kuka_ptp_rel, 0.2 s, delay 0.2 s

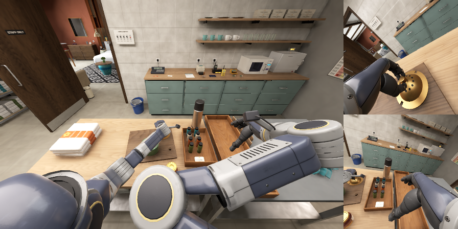R joints -67 93 69 119 -55 -88 -39, 483 -87 1280, 18 37 -91, 98 -6 17, 96, tips 15 -12 123, 21 106 124, 4 106 125, -13 107 122, -28 104 102. L joints 26 45 -50 53 -14 -53 64, 698 329 964, 24 17 -96, -79 -54 -29, 15, tips 15 -30 124, 24 -61 126, 6 -59 124, -9 -40 59, -21 -39 53. Torso joints 737. Base. Camera 116 32 1612, 74 28 -61, 35 -94 0

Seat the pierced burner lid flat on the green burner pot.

R: PTP_REL {A1 0.00, A2 0.07, A3 -0.10, A4 -0.06, A5 -0.11, A6 -0.02, A7 0.06}
L: PTP_REL {A1 4.29, A2 1.51, A3 -1.49, A4 6.09, A5 7.65, A6 -0.49, A7 -9.43}
L: GRIP(0.2)
L: SET_thumb({thumb_x -0.3, thumb_y -1.3, thumb_z -0.2})
L: SET_index({index_x 0.2, index_y 1.3, index_z 0.0})
